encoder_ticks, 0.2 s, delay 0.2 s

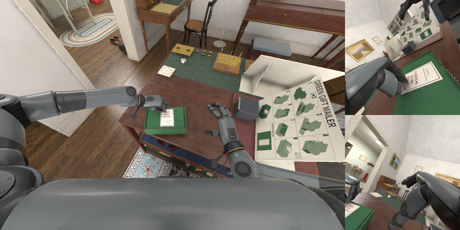R joints -13 83 -54 137 -78 -59 140, 379 -162 1025, 71 29 -64, 68 -8 73, 96, tips 16 -13 122, 29 104 124, 6 107 124, -18 107 121. L joints 56 62 -80 104 131 -18 -67, 516 55 895, 10 -36 -93, -24 90 -37, 0, tips 16 -43 121, 24 -53 125, 6 -52 125, -13 -51 121. Torso joints 733. Base. Head 0 58. Camera 119 -1 1479, 53 0 -85, 0 -100 0
1902,2990,1435,3611,1157,1379,3643,96,16,-13,122,29,104,124,6,107,124,-18,107,121,2680,2752,1138,3231,3541,1843,1281,0,16,-43,121,24,-53,125,6,-52,125,-13,-51,121,733,0,0,2048,2048,2709

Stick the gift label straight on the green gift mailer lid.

1905,2980,1433,3607,1160,1380,3634,96,17,-13,122,29,106,124,6,107,124,-18,107,121,2653,2740,1160,3208,3543,1825,1261,0,17,-51,118,23,-45,122,6,-49,123,-13,-51,121,733,0,0,2048,2047,2709
